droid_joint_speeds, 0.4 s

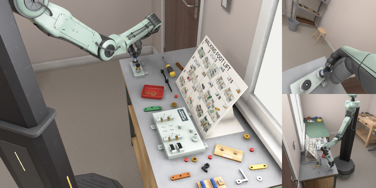R joints 20 35 58 38 -89 -85, 688 -80 92, 1 2 -100, 41 91 2, 16, tips 19 40 148, 31 76 150, 8 74 149, -13 52 68. Torso joints 735. Base. Camera -578 -664 965, 70 31 -65, 37 -93 -5

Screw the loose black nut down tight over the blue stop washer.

[0.00, -0.11, 0.19, -0.02, 0.08, 0.24, 0.99, 0.001, -0.009, 0.004, 0.000, 0.002, 0.000, 0.003, 0.006, 0.001, 0.000, 0.000, 0.000, 0.000, 0.000, 0.000, 0.000]
